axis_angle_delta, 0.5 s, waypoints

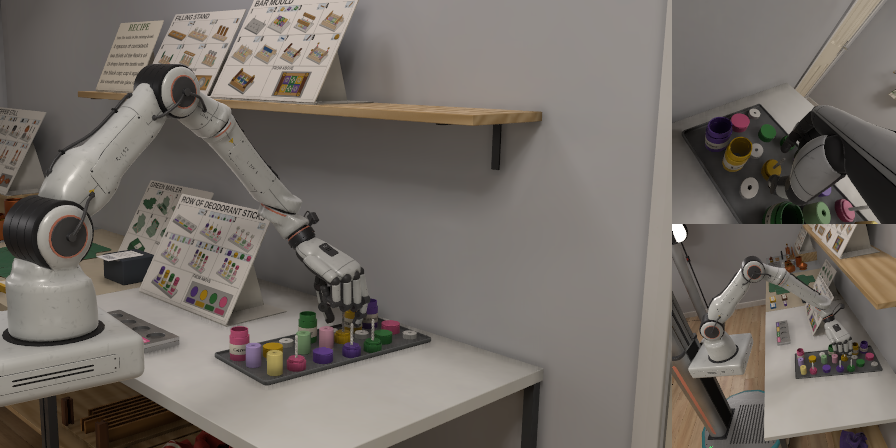R 724 50 64, 10 1 -99, 42 -91 3, 28, tips 21 32 176, 22 101 178, 9 62 105, -14 57 94, -30 55 85. Base. Camera -337 -1416 626, 57 80 -19, 82 -58 1

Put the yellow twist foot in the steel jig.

position: 0.0 0.1 -3.1; rotation: 0.07 -1.00 0.01 0.2; gripper: 2.8; thumb: 0.0 0.0 0.0; index: 0.0 0.0 0.0; middle: 0.0 0.0 0.0; ring: 0.0 0.0 -0.1; little: 0.0 0.0 0.0
base: 0.0 0.0 0.0
